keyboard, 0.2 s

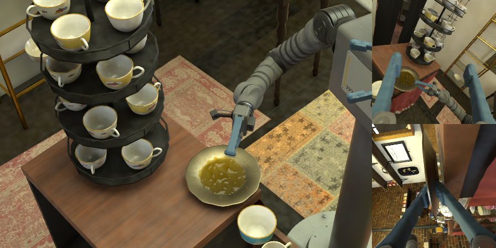R 43 1458 1166, -28 -1 -96, -4 100 0, 2. L 324 1016 1043, -95 19 24, 17 -32 93, 124. Camera 1480, -5 75 66, 100 6 0

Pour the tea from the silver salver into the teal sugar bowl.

R> d2 r1 s14 q3 x2
